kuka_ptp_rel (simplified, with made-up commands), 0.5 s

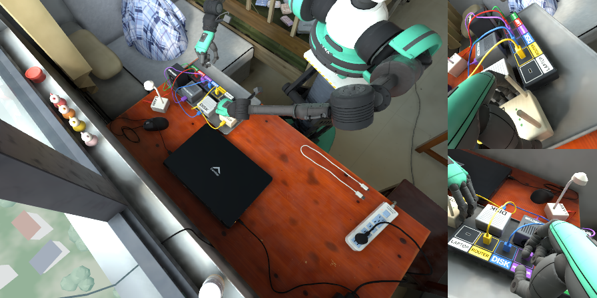R joints -34 88 35 116 100 -42 9, 466 -294 110, -9 35 -93, 97 26 1, 4, tips 18 33 107, 18 61 108, 7 43 74, -10 40 66, -22 39 59. L joints 113 14 -129 83 -32 29 139, 499 -68 38, -16 -4 -99, -28 96 0, 69, tips 15 -4 124, 21 -88 125, 4 -88 125, -12 -87 122, -28 -86 109. Torso joints 209. Base. Camera 770 404 878, -18 -37 -91, -87 49 -3

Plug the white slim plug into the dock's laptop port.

R: PTP_REL {A1 -0.01, A2 0.05, A3 -0.02, A4 -0.01, A5 0.01, A6 0.03, A7 0.02}
R: GRIP(4.1)
L: PTP_REL {A1 -0.17, A2 -0.02, A3 0.05, A4 -0.22, A5 0.01, A6 0.08, A7 -0.14}
L: GRIP(86.0)
L: SET_thumb({thumb_x -0.1, thumb_y 5.8, thumb_z 0.3})
L: SET_index({index_x 0.1, index_y -9.0, index_z 0.1})
L: SET_middle({middle_x 0.0, middle_y -10.7, middle_z 0.0})
L: SET_ring({ring_x -0.1, ring_y -9.5, ring_z -0.3})
L: SET_little({little_x -0.2, little_y -9.9, little_z -3.2})
